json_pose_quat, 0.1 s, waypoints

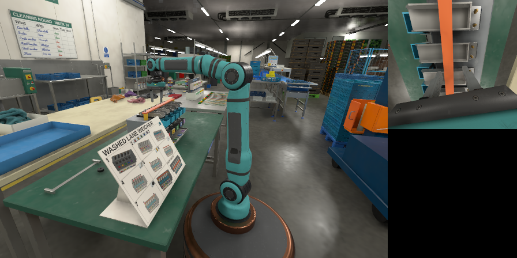R 530 385 282, 1 1 -100, 29 96 1, 48. Base. Camera -708 438 531, 91 -23 -34, -24 -97 2
{"arm": {"position": [0.530, 0.385, 0.282], "rotation": [0.003, 0.149, 0.989, 0.006], "gripper": 0.048}, "base": [0.000, 0.000, 0.000]}

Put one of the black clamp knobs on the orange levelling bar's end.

{"arm": {"position": [0.472, 0.440, 0.282], "rotation": [-0.003, -0.019, 1.000, 0.004]}, "base": [0.001, 0.000, 0.000]}
